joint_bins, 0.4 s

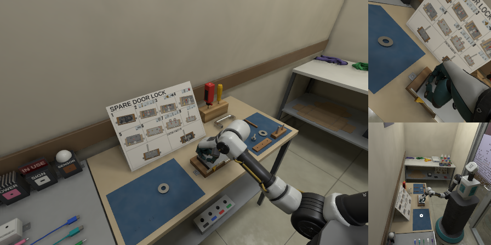R joints 23 -3 98 -2 -83 0, 548 -206 854, -2 2 -100, 100 0 -3, 0, tips 17 36 106, 19 55 108, 6 44 68, -10 42 61, -21 41 55. Torso joints 338. Base. Camera 288 238 1452, 51 -60 -61, -77 -63 -3

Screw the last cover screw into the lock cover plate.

127 128 128 128 129 128 1 128 128 128 128 128 128 128 128 128 128 128 128 128 128 128 128 128 128 128
